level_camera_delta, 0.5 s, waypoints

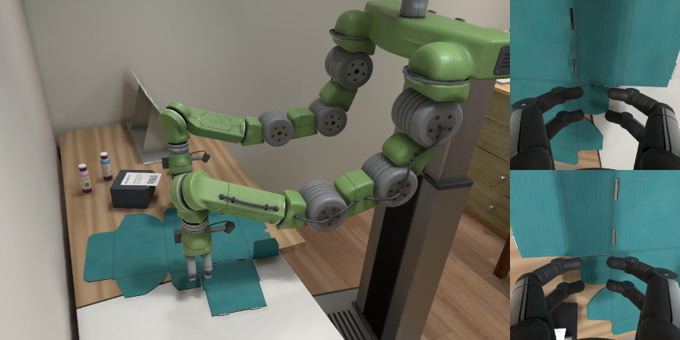R -203 722 1069, 6 98 -17, 25 -17 -95, 30, tips 18 -23 130, 18 23 131, -18 23 131, -18 -23 130. L -124 722 770, -3 98 17, 25 17 -95, 30, tips 18 23 131, 18 -23 131, -18 -23 131, -18 23 131. Base. Camera 773, 1 50 87, 100 -2 0

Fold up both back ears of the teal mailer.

R475505505498500501501t500500500i500500500m500500500r500500500 L481505483501499502500t500500500i500501500m500501500r500500500 B500500500
